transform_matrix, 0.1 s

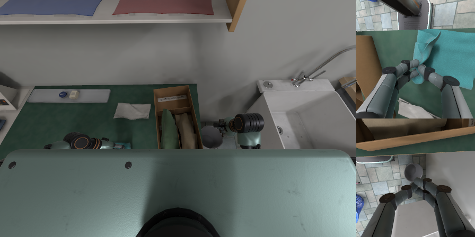R 325 -232 158, 25 5 -97, 97 0 25, 0, tips 0 -4 145, 12 5 146, -12 4 146. L 222 323 74, -1 -38 -92, 2 92 -38, 0, tips 0 13 143, 12 -1 145, -12 1 145. Base. Head 0 66. Camera 110 2 770, 41 0 -91, 0 -100 0
right matrix: -0.017 0.968 0.249 0.325 0.999 0.004 0.052 -0.232 0.050 0.249 -0.967 0.158; gripper: 0.000; thumb: 0.000 -0.004 0.145; index: 0.012 0.005 0.146; middle: -0.012 0.004 0.146
left matrix: -1.000 0.019 -0.006 0.222 0.020 0.925 -0.380 0.323 -0.001 -0.380 -0.925 0.074; gripper: 0.000; thumb: 0.000 0.013 0.143; index: 0.012 -0.001 0.145; middle: -0.012 0.001 0.145
base: 0.000 0.000 0.000
head: 0.000 1.149

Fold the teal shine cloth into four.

right matrix: -0.017 0.968 0.249 0.325 0.999 0.004 0.053 -0.232 0.050 0.249 -0.967 0.157; thumb: 0.000 -0.003 0.145; index: 0.012 0.003 0.145; middle: -0.012 0.002 0.145
left matrix: -1.000 0.019 -0.008 0.223 0.021 0.901 -0.434 0.340 -0.001 -0.434 -0.901 0.071; thumb: 0.000 -0.007 0.134; index: 0.012 0.015 0.136; middle: -0.012 0.016 0.136
